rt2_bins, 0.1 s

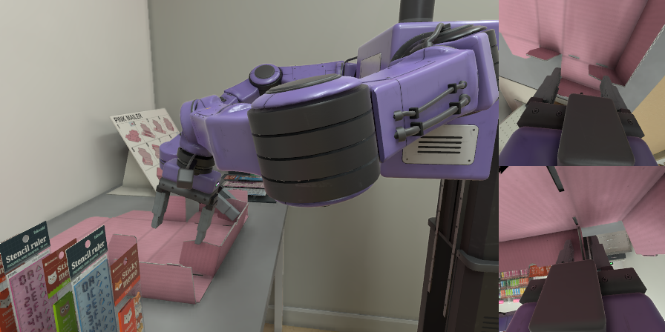R 421 -73 44, -75 5 -65, -6 -100 -1, 36. L 482 169 100, 29 -2 -96, -96 6 -29, 77. Base. Camera 267 735 358, 14 -96 -23, -99 -14 -1

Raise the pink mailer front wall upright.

0 144 127 132 126 109 128 143 131 128 127 128 128 128 44 128 128 128
